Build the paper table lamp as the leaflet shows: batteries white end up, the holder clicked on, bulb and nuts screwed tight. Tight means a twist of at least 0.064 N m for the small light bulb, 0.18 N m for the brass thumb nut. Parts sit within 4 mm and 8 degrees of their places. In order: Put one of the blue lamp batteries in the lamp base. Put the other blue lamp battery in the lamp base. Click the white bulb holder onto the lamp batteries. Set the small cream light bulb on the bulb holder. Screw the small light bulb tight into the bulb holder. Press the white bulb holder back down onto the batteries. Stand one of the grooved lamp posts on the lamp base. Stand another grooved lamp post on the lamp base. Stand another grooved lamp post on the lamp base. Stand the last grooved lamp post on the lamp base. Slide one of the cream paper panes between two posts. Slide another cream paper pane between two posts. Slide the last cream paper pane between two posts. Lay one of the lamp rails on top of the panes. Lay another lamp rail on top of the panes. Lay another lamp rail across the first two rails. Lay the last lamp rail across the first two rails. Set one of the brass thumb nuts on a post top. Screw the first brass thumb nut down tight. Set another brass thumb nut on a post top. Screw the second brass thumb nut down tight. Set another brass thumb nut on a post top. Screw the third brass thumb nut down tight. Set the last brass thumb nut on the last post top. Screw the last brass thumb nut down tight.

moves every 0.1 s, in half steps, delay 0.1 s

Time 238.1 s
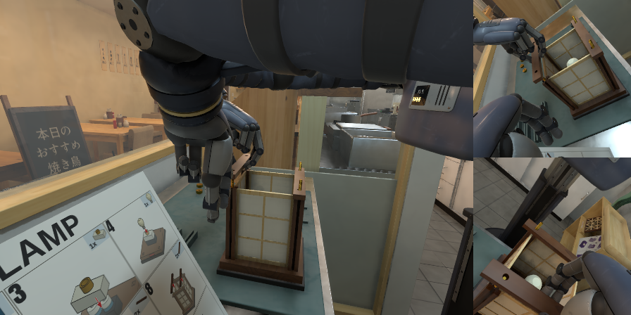C514 R499535380499600498597500475017t515531624i524563625m507563625r490543556l478542551e526484440 L490534321500600500495500400020t515471624i524435625m506436625r490460566l479461560e550493254

hold
R502514499
R502530499
R500530500
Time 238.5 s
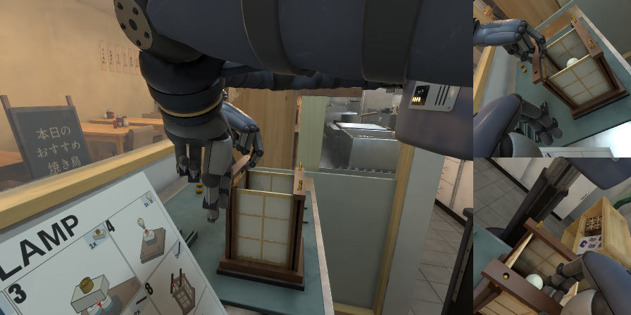C514 R499537380499600498597500475017t516531624i524563625m506563625r490543556l478542551e526485440 L490534321500600500495500400020t515471624i524435625m506436625r490460566l479461560e550493254

R499520503
R501510502
hold
R500502500
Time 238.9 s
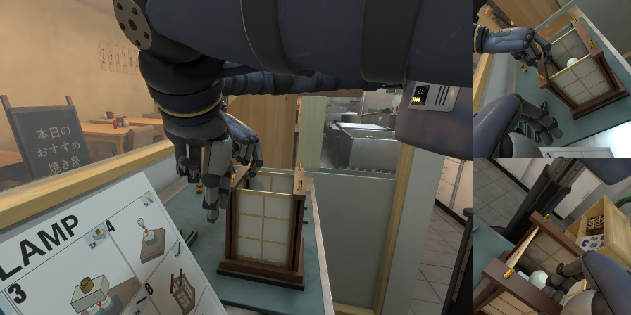C514 R499541380499600498597500475017t516531624i524563625m506563625r490543556l478542551e527487439 L490534321500600500495500400020t515471624i524435625m506436625r490460566l479461560e550493254

hold
Rt501514495i499494498m500494497
Rt500505499i500498500m500498500
Rt500499500i500501500m500501500
Rt500498500i500502500m500502500
Rt500497500i500503500m500503500
Rt500496500i500504500m500504500
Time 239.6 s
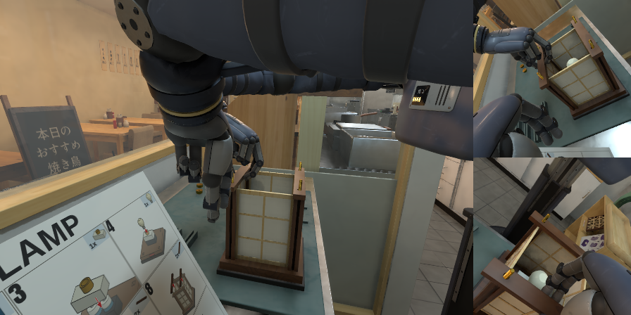C514 R499541380499600498597500475021t516529624i524564625m506564625r490543556l478542551e527488439 L490534321500600500495500400020t515471624i524435625m506436625r490460566l479461560e550493254

Rt500494500i500505500m500505500r500499502l501498502
Ri500504500m500505500r500498506l500499503
Rr500500505l500498506
Rr500499503
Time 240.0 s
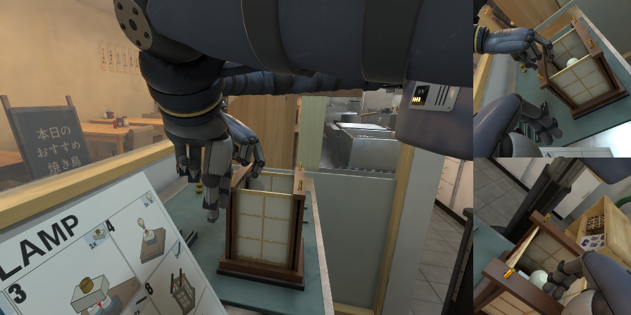C514 R499542380499600498597500475032t516523624i524570625m506570625r490541559l479540553e527488439 L490534321500600500495500400020t515471624i524435625m506436625r490460566l479461560e550493254

Ri500501500r500500502l500500503
Rt499500500r500500502l501500502
R501496502r500500502
R505474506r500500502
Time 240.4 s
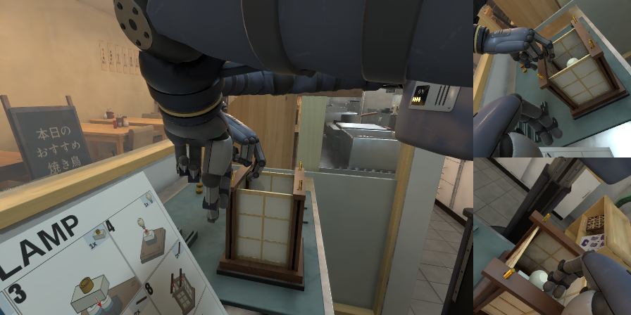C514 R499542380499600498597500475034t515522624i524571625m506571625r490541563l479540558e527488439 L490534321500600500495500400020t515471624i524435625m506436625r490460566l479461560e550493254

R509452516r500500502l500500501
R523452542r500500502e510474557
R538464571r500499501e518480584
R545474585r500499501e528486597
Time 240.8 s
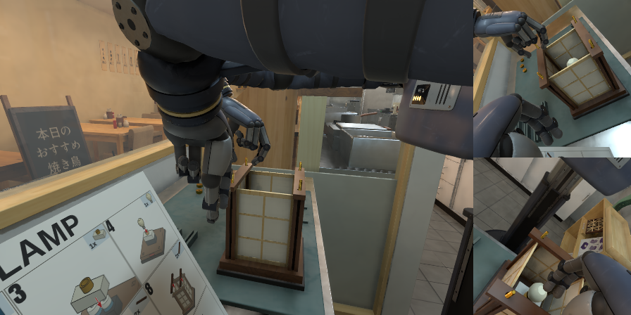C514 R502533386499600498597501475034t515522624i524571625m506571625r490541566l479539559e527484446 L490534321500600500495500400020t515471624i524435625m506436625r490460566l479461560e550492254

R547486591501500497500e532494591
R545506587e538506586
R545528581e542512580
R541552572502498499500
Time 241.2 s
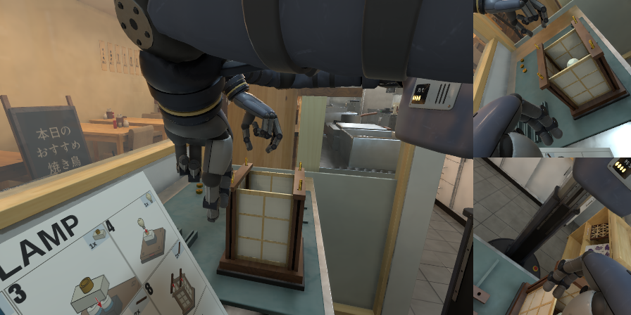C514 R512532405499600498597500475034t515522624i524571625m506571625r490540566l479539559e535482467 L490533321500600500495500400020t515471624i524435625m506436625r490460566l479461560e550492254

R534570562
R528580553
R526584550
R526586548e531532530
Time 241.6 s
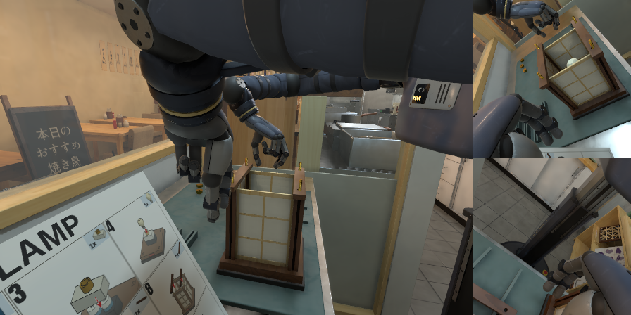C514 R519547419499600499597501476034t515522624i524571625m506571625r490540566l479539559e543489479 L490534321500600500495500400020t515471624i524435625m506436625r490460566l479461560e550492254

R526584548e529526526
R526582548e528526523
R525580546502500499500
R522568539
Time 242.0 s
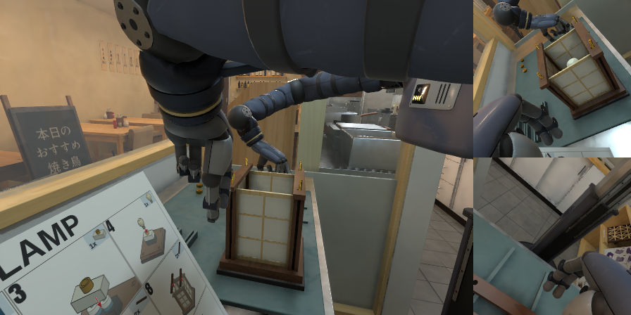C514 R525566429500600499597500476034t515522624i524571625m506571625r490540566l479539559e550495486 L490534321500600500495500400020t515471624i524435625m506436625r490460566l479461560e550492254

R515550528
R509526516
hold
hold
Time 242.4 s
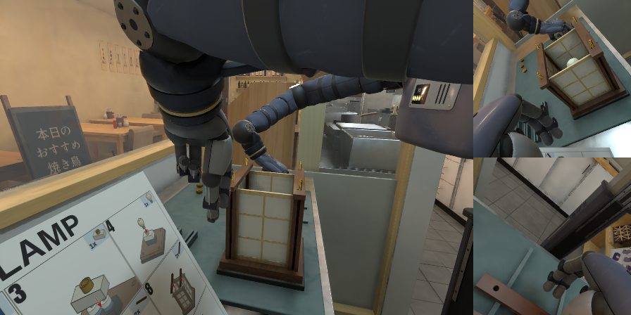C514 R528576435500600500597500476034t515522624i524571625m506571625r490540566l479539559e554500488 L490534321500600500495500400020t515471624i524435625m506436625r490460566l479461560e550492254

hold
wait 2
R499524498t501503500i499499500m500499500
R501546497t501507499i499497500m500497500r500501498l500500499
R502550499t500502500i500499500m500499500r500501500l501500500
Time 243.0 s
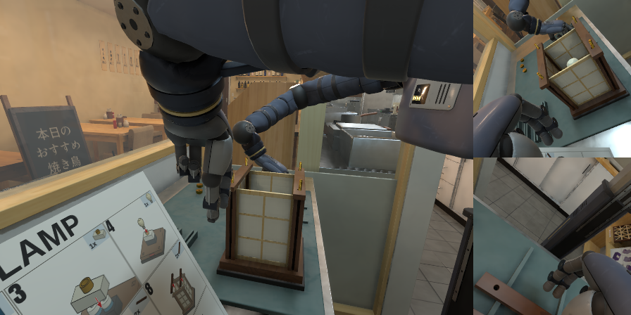C514 R528577434500600500597500476033t515523624i524571625m506571625r490540566l479539559e554501487 L490534321500600500495500400020t515471624i524435625m506436625r490460566l479461560e550492254

R500544500t500498500
R500526500r500500501l500500501
hold
hold
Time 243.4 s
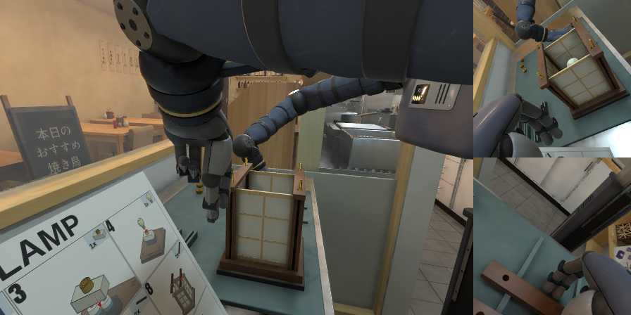C514 R528587434500600500597500476031t515524624i524570625m506570625r490541566l479539559e553505485 L490534321500600500495500400020t515471624i524435625m506436625r490460566l479461560e550492254

hold
R500500500t500504500i500496500m500496500
hold
Rt500504500i500495500m500496500
Rt500504500i500495500m500496500
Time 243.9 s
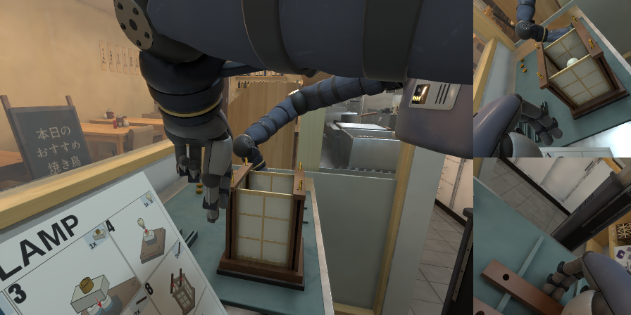C514 R528587434500600500597500476025t515527624i524567625m506567625r490541566l478539560e553505485 L490534321500600500495500400020t515471624i524435625m506436625r490460566l479461560e550492254

Ri500495500m500496500
Rt500503500i500495500m500496500
Rt500499500i499500500m500495500
Rt500507498i499497499m500498499r500500499l501500499
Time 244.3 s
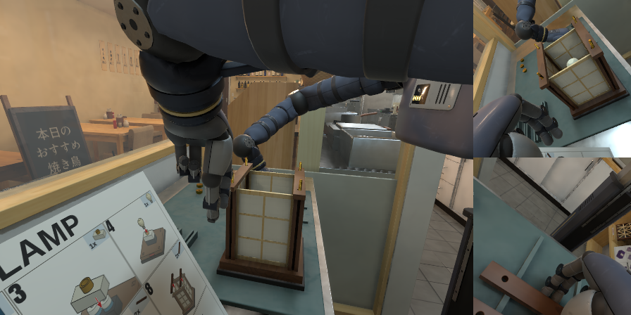C514 R528587434500600500597500476020t515528624i524562626m506563625r490541566l478539560e553505485 L490534321500600500495500400020t515471624i524435625m506436625r490460566l479461560e550492254

Rt501515496i499494498m500496498r500500497l501500497
Rt502521493i499490497m499493496
R500498500t502519494r500500497l500500497
R500488500t502519494i498489496m499491496r500500497l500500498e497488503
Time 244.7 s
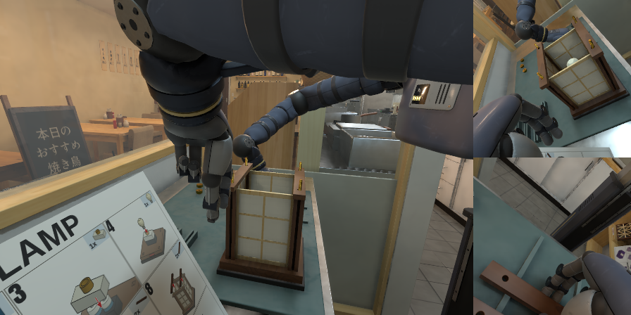C514 R528587434500600500597500476017t515530624i524562625m506563625r490541563l479539557e553505485 L490534321500600500495500400020t515471624i524435625m506436625r490460566l479461560e550492254

R500474500r500500497l500500498
R500466500r500500497l501501498
R500466500
R502478499i499490497r500501497l500501498
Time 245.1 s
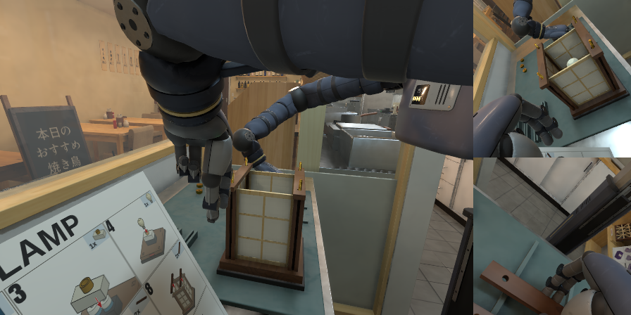C514 R528581434500600500597500476017t515530624i523562625m506562625r490540560l479540554e553502486 L490534321500600500495500400020t515471624i524435625m506436625r490460566l479461560e550492254

hold
hold
Rr499501498l500501498
R499496498500502500500
R498472490500510500500
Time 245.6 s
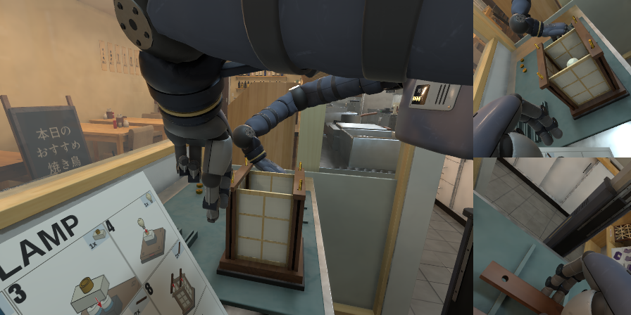C514 R528579434500600500597500476017t515530624i524562625m506562625r490541557l479541552e554501487 L490534321500600500495500400020t515471624i524435625m506436625r490460566l479461560e550492254

R496442480500520500500
R494418472500530500500
R494406468500536500500e508462518
R492402467500538500500e504460514
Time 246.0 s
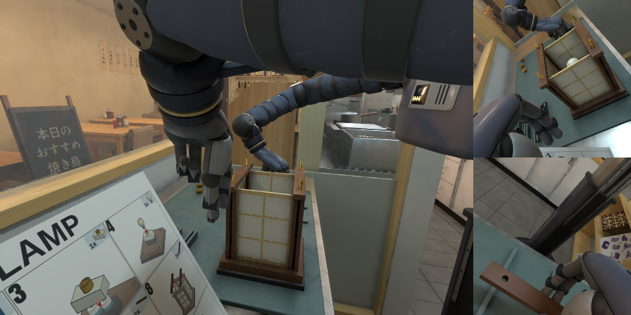C514 R527568430500600500593500462017t515530624i524562625m506562625r490542556l478542551e555497489 L490534321500600500495500400020t515471624i524435625m506436625r490460566l479461560e550492254

R491402465499538498500e503460512
R493402464499536498500
R492402466500536500500
R493404466500536500500
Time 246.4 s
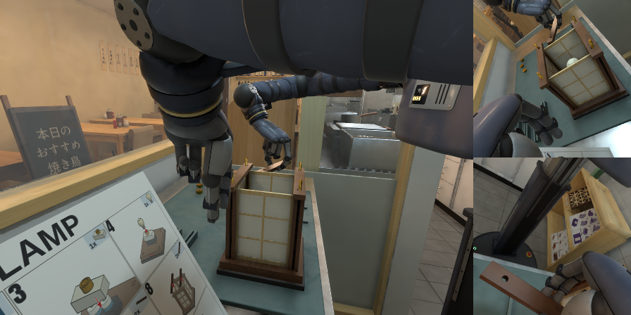C514 R525546422500600500578500437017t515530624i524562625m506562625r490542556l478542551e555489492 L490534321500600500495500400020t515471624i524435625m506436625r490460566l479461560e550492254

R493412466500538500500
R492430466499538498500e498466501
R492450466499536498500e497472499
R492468466500536500500
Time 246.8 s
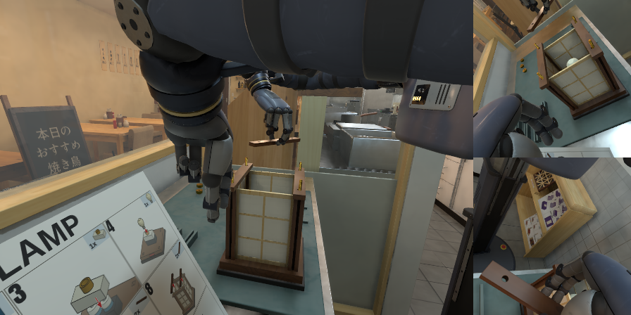C514 R524527415500600501557500418017t515530624i524562625m506562625r490542556l478542551e556481493 L490534321500600500495500400020t515471624i524435625m506436625r490460566l479461560e550493254

R491480465500536500500
R493490466500536500500
R493498466500538500500
R491504465500538500500
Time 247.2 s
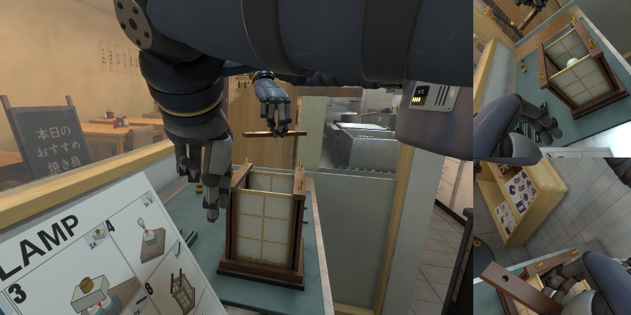C514 R522522407501600501532501405017t515530624i524562625m506562625r490542556l478542551e555479493 L490534321500600500495500400020t515471624i524435625m506436625r490460566l479461560e550493254

R491508465500536500500
R493510466498536501500i498489496r500501500
R493512466498538501500
R493514466501538502500e489488490
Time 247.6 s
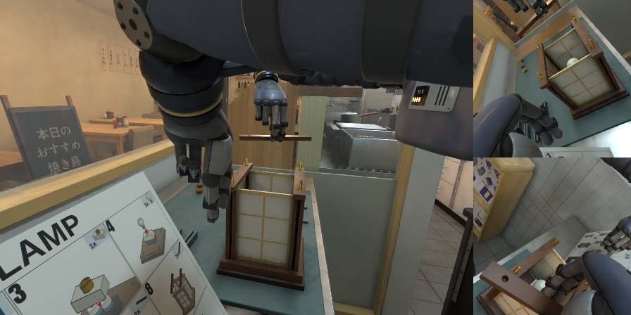C514 R520523399502600501504501400017t515530624i524562625m506562625r490542556l478542551e554478492 L490534321500600500495500400020t515471624i524435625m506436625r490460566l479461560e550493254

R492520468501536502500e489486490
R495534474500526500500 Le500498500
R497542484500516500500
R499526494500508500500
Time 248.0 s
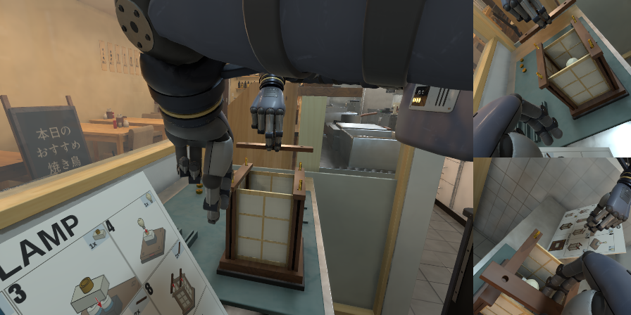C514 R518528392501600501479501402017t515530624i524562625m506562625r490543556l478542551e551476489 L490534321500600500495500400020t515471624i524435625m506436625r490460566l479461560e550493254

R502510499
hold
hold
R500502500498502501500
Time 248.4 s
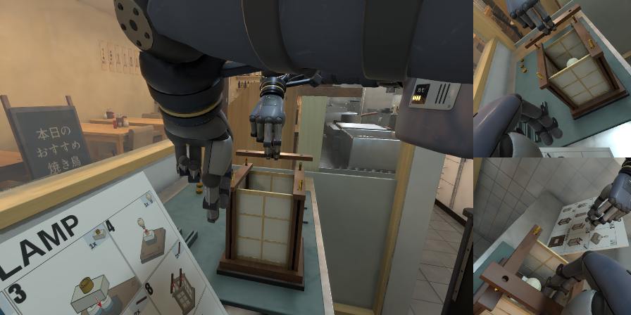C514 R518532391502600501475501403017t515530624i524562625m506562625r490543556l478542551e551477488 L490534321500600500495500400020t515471624i524435625m506436625r490460566l479461560e550492254

R499504503
R499506503
R501506502
R500508500
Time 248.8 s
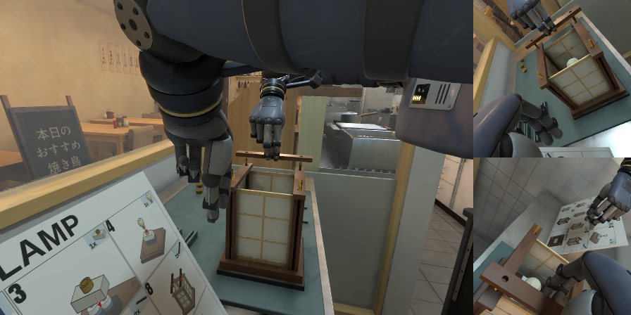C514 R518533392501600500474500403017t515530624i524562625m506562625r490543556l478542551e551478489 L490534321500600500495500400020t515471624i524435625m506436625r490460566l479461560e550492254

R500508500
R500508500
R502508499
hold
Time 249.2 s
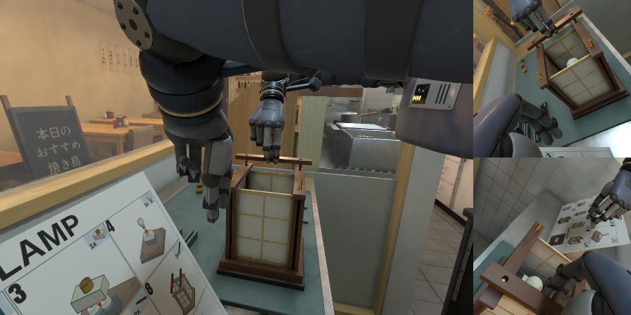C514 R518535392501600500474500403017t515530624i524562625m506562625r490543556l478542551e551478489 L490534321500600500495500400020t515471624i524435625m506436625r490460566l479461560e550492254

hold
hold
R500506500
R500514500
R500518500
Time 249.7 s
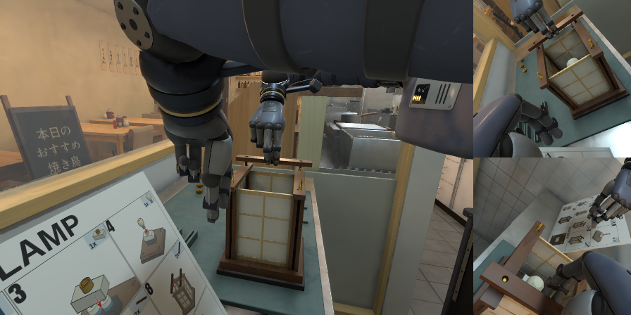C514 R518536392501600500474500403017t515530624i524562625m506562625r490543556l478542551e551479489 L490534321500600500495500400020t515471624i524435625m506436625r490460566l479461560e550492254

R500514500
R500508500
hold
hold
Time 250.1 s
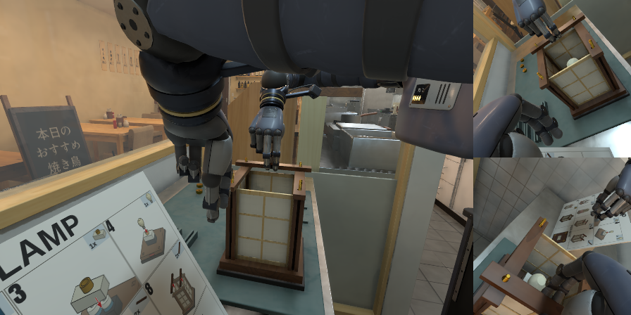C514 R518539392501600500474500403017t515530624i524561625m506562625r490543556l478542551e551481489 L490534321500600500495500400020t515471624i524435625m506436625r490460566l479461560e550492254

Rt501510498i499494499m500496499
Rt501500500i500499500m500499500
Rt500499500i500502500m500502500
Rt500498500i500503500m500503500
Rt500497500i500504500m500504500
Rt500494500i500507500m500506500r500499502l500499501
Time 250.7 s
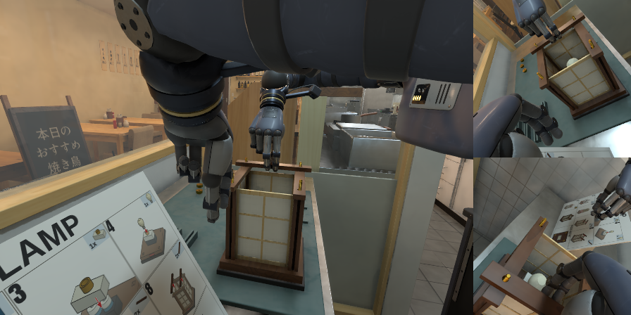C514 R518539392501600500474500403022t515527624i524564625m506565625r490543556l478542551e551481489 L490534321500600500495500400020t515471624i524435625m506436625r490460566l479461560e550492254

Rt500496500m500505500r500499504l501497503
Rt500497500i500504500m500504500l500499504
Rr500499506l500499503
Ri500501500r500499505
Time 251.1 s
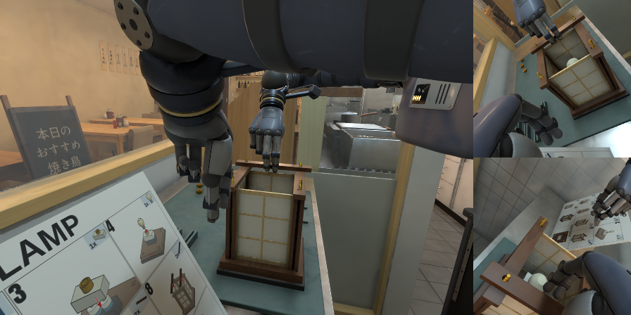C514 R518539392501600500474500403033t515523624i524571625m506571625r490542560l478540554e551481489 L490534321500600500495500400020t515471624i524435625m506436625r490460566l479461560e550492254

Rr500499505l500500503
Rr500500502
R500486504500504500500r500500501l500501503
R499462513500508500500r500500501l501500502
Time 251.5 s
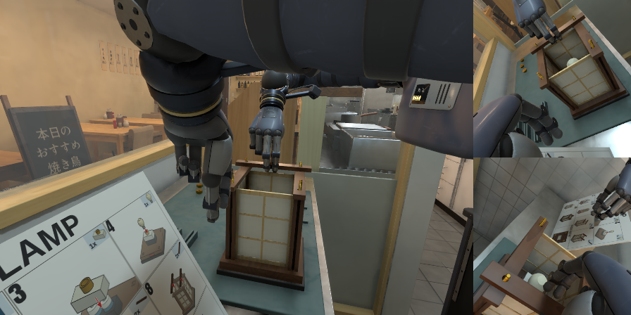C514 R518539392501600500474500403034t515522624i524571625m506571625r490540565l478540557e551481489 L490534321500600500495500400020t515471624i524435625m506436625r490460566l479461560e550492254

R500460530500514500500
R500480550499526498500
R499502562497534497500l500499501
R497514558497536497500
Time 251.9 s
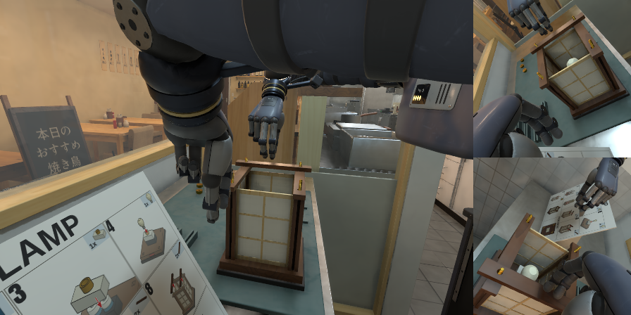C514 R518533400502600499459500409034t515522624i524571625m506571625r490540566l479540559e557478494 L490534321500600500495500400020t515471624i524435625m506436625r490460566l479461560e550492254

R499524551497536499500
R500530544499536498500
R499530538499534498500
R499532538499534498500
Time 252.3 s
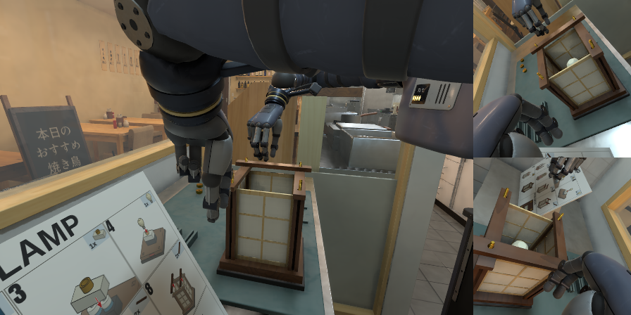C514 R518538411503600496436499423034t515522624i524571625m506571625r490540566l478539560e568480501 L490534321500600500495500400020t515471624i524435625m506436625r490460566l479461560e550492254

R499534538499536498500
R500536535499536498500
R499536531500536500500
R499536531500536500500
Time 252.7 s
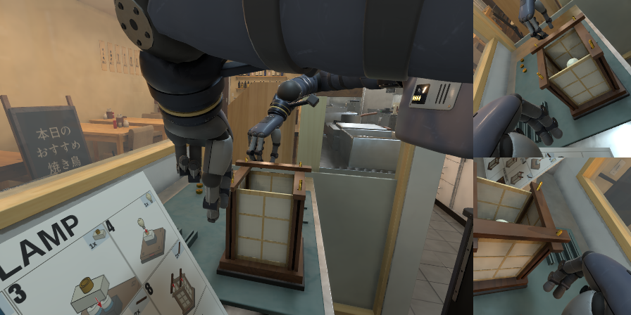C514 R518546419503600495417499444034t515522624i524571625m506571625r490540566l478539560e574484504 L490534321500600500495500400020t515471624i524435625m506436625r490460566l479461560e550492254

R500536530502536499500e510512502
R500538529502536499500e504512500
R500540529502536499500
R500544529502536499500
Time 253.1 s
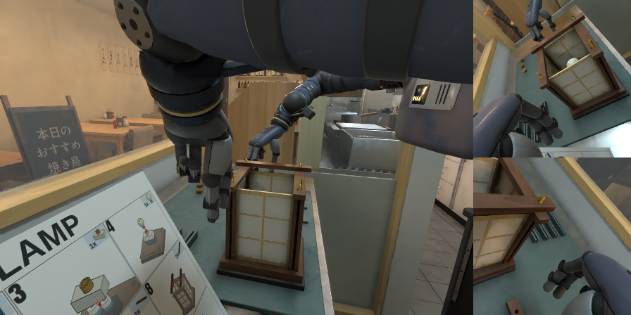C514 R517554425502600495405500468034t515522624i524571625m506571625r490540566l478539560e577487505 L490533321500600500495500400020t515471624i524435625m506436625r490460566l479461560e550492254

R499546527504536500500
R501546526504536500500
R500548524504536500500
R500548524504536500500
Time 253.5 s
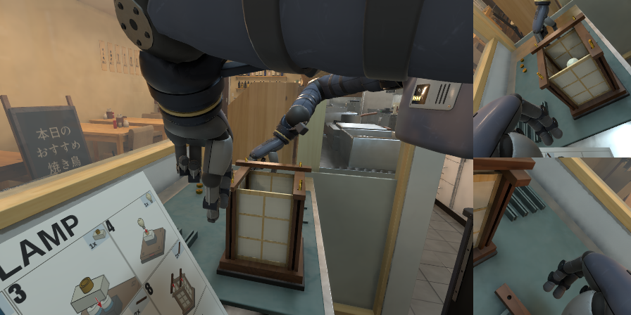C514 R517565431501600497400501496034t515522624i524571625m506571625r490540566l478539560e577492504 L490534321500600500495500400020t515471624i524435625m506436625r490460566l479461560e550492254

R500546524504536500500
R500544524504534500500e483524486
R499532518504524500500
R501514506
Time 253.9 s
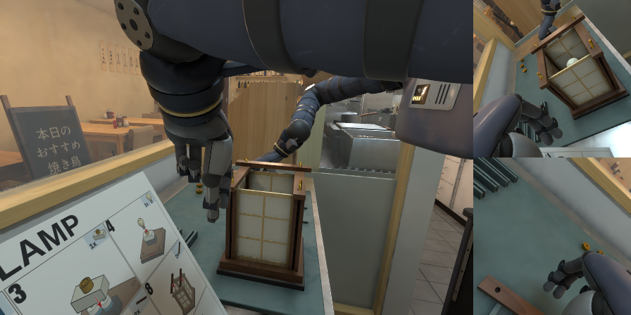C514 R517575437500600499402500522034t515522624i524571625m506571625r490540566l478539560e574499502 L490534321500600500495500400020t515471624i524435625m506436625r490460566l479461560e550492254

hold
hold
R503522501500500500500t500503500i500498500m500499500l501500499
R501546502t501508499i500496500m500497500r500500498l501501498
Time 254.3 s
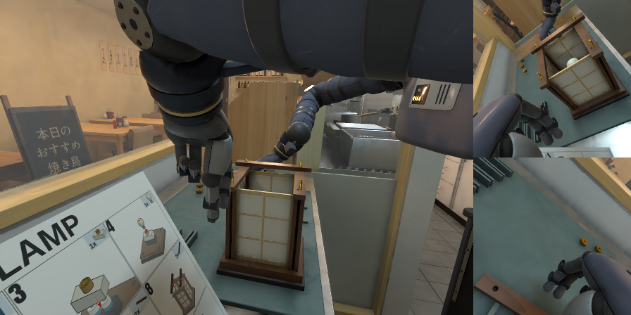C514 R517576437500600500403500524034t515522624i524571625m506571625r490540566l478539560e573500501 L490534321500600500495500400020t515471624i524435625m506436625r490460566l479461560e550492254

R500552500t500502500i500499500m500499500r500500499l501500500
R500544500t500498500i500501500r500500501l500500501
R502526499r500500501
R503508501
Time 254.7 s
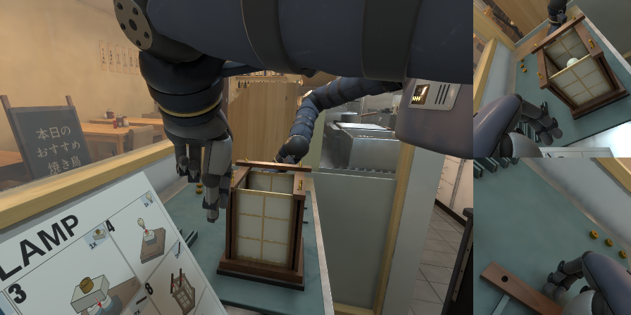C514 R517586437500600500403500524030t515525624i524570625m506570625r490540566l479539560e572505499 L490534321500600500495500400020t515471624i524435625m506436625r490460566l479461560e550492254

hold
hold
R500500500t500504500i500495500m501497500
Rt500505500m501496500
Ri500494500m500496500
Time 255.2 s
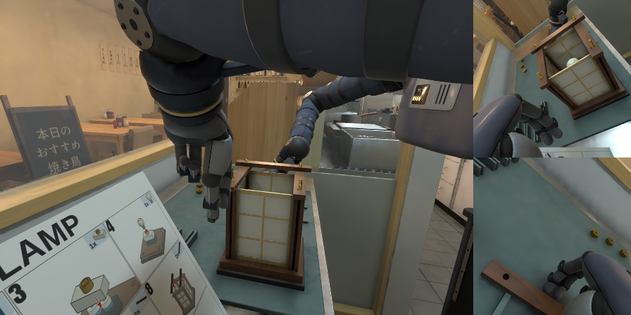C514 R517587437500600500403500524030t515524624i524569626m506569625r490540566l479539560e573505499 L490534321500600500495500400020t515471624i524435625m506436625r490460566l479461560e550492254

Rt500504500i500494500m500496500
Rt500503500i500494500m500496500
Rt500499500i500499499m500496500
Ri500500499m500495500
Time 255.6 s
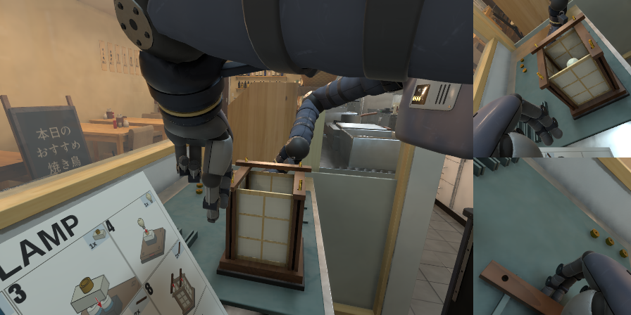C514 R517587437500600500403500524020t515528624i524563626m506564625r490540566l479539560e573505499 L490534321500600500495500400020t515471624i524435625m506436625r490460566l479461560e550492254

Rt500505499i499496499m500499500
Rt501514497i499492499m500497499r500500497l500500498
Rt502521494i498489498m499494497l501500497
R500498500t502521493i498489496m499492496r500500497
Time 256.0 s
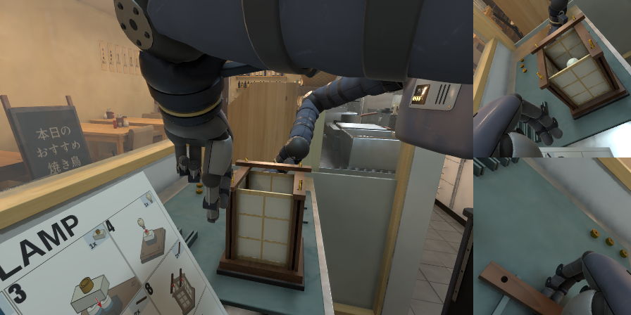C514 R517587437500600500403500524018t515528624i524561625m507562625r490540566l479539559e573505499 L490534321500600500495500400020t515471624i524435625m506436625r490460566l479461560e550492254

R500488500t502521493i498488496m499491496r500500497l501501497
R500476500r500500497
R500466500r500500497l500500498
R500466500r500500497l500500498e498480505
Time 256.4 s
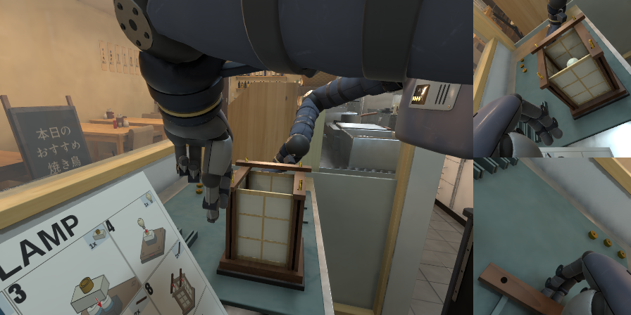C514 R517584437500600500403500524017t514530624i524561626m506562625r490540561l479540555e573504499 L490534321500600500495500400020t515471624i524435625m506436625r490460566l479461560e550492254

R500478500
Ri498487496r500501497l500501498
hold
hold
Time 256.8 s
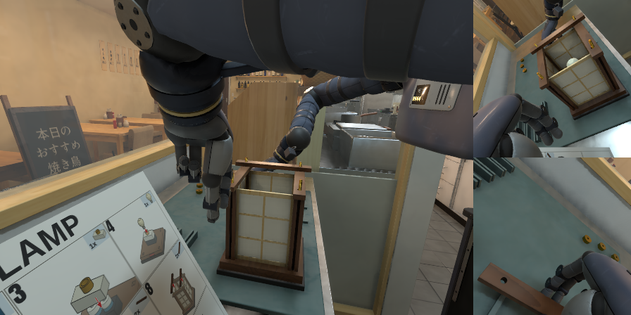C514 R517579437500600500403500524017t514530624i524561626m506562625r490540558l479540553e573501500 L490534321500600500495500400020t515471624i524435625m506436625r490460566l479461560e550492254

R500472491500494500500r499501499l500501499
R498440481500488500500
R498414475500484500500
R496402471500480500500r500501499l500500499
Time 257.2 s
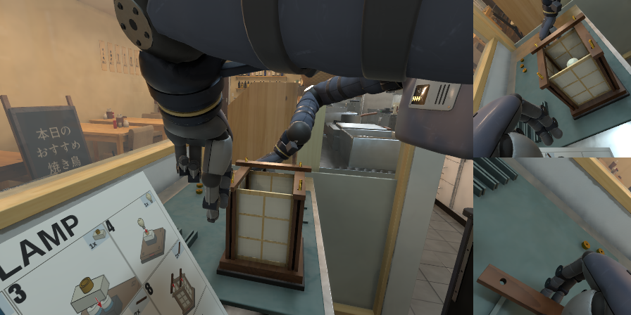C514 R517573436500600500402500520017t514530624i524561626m506562625r490542557l478541552e573499501 L490534321500600500495500400020t515471624i524435625m506436625r490460566l479461560e550492254

R498398470500478500500e494454507
R497396469500476500500e491452504
R497398464500474500500e486456498
R497404458499472498500
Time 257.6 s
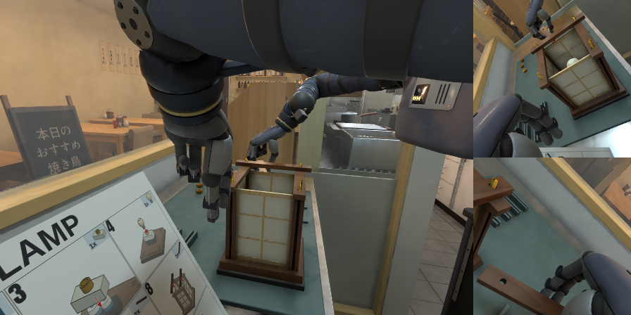C514 R516550429499600500400499503017t514530624i524561626m506562625r490542556l478542551e572489503 L490534321500600500495500400020t515471624i524435625m506436625r490460566l479461560e550492254

R495416445499468498500
R494432437500464500500
R492450433500464500500t504520494i498487495r500501500
R492464429500464500500
